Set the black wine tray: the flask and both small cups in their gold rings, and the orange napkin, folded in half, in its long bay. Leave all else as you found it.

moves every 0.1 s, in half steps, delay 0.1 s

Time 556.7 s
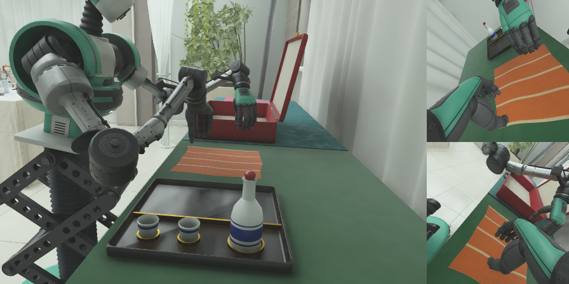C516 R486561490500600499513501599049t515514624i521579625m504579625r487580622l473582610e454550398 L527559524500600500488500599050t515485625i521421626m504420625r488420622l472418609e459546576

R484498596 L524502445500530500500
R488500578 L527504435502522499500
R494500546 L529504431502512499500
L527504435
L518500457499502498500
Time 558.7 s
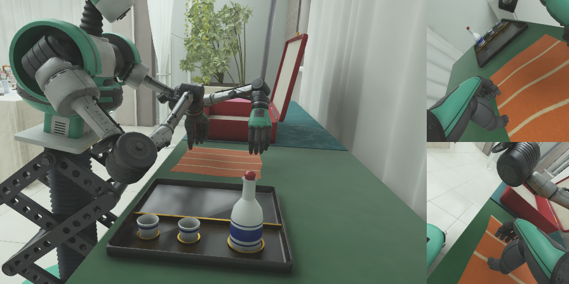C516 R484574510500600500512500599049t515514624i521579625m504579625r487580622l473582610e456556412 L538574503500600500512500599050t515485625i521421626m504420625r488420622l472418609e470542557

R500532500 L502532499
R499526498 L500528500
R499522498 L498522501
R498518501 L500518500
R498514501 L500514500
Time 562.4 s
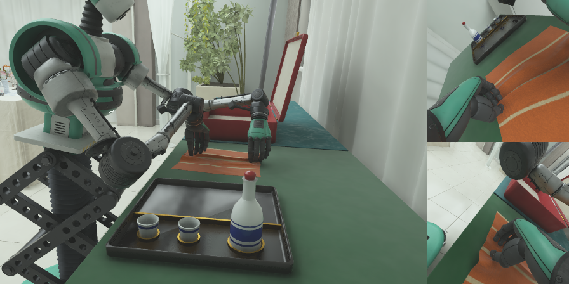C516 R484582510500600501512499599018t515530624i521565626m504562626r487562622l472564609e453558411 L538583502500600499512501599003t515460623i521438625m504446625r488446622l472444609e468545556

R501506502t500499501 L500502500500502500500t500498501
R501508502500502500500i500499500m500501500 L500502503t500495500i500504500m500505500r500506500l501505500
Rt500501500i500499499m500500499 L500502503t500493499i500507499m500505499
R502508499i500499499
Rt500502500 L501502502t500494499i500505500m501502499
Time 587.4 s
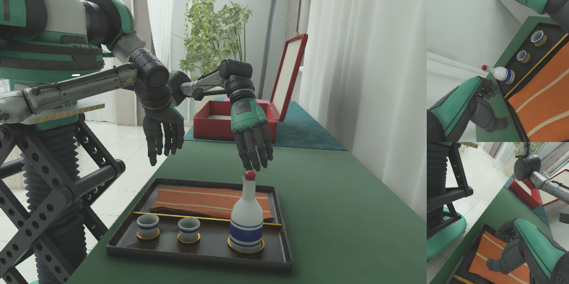C516 R470552418500600499508501600057t515511624i521583625m504583625r487583621l472586609e402522351 L524553413531595497509500600057t515489624i521417625m504417625r487417621l472414609e470525504

R481452534 L479452533
R487472519 L487472519
R495488506503500500500
hold
hold
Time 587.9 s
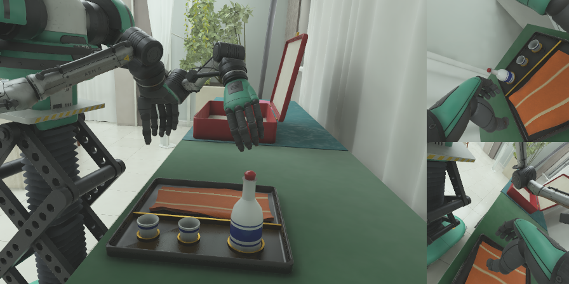C516 R466544424500600500508500600057t515511624i521583625m504583625r487583621l472586609e405521352 L521545419531595498508500600057t515489624i521417625m504417625r487417621l472415609e471524511

hold
hold
R498500501
hold
hold
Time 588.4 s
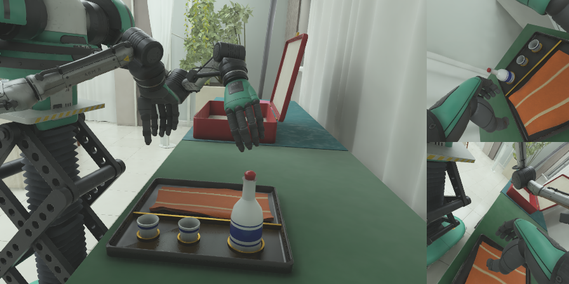C516 R466544424500600500508500600057t515511624i521583625m504583625r487583621l472586609e404521352 L521545419531595498508500600057t515489624i521417625m504417625r487417621l472415609e471524511

hold
hold
hold
hold
hold
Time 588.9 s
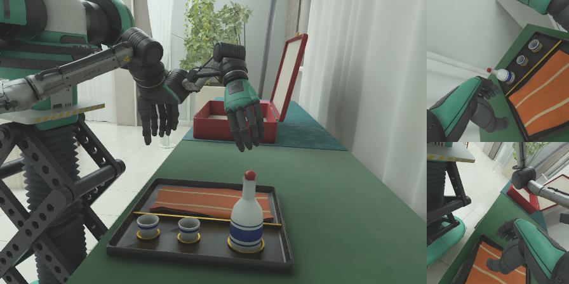C516 R466544424500600500508500600057t515511624i521583625m504583625r487583621l472586609e404521352 L521545418531595498508500600057t515489624i521417625m504417625r487417621l472415609e471524511

done
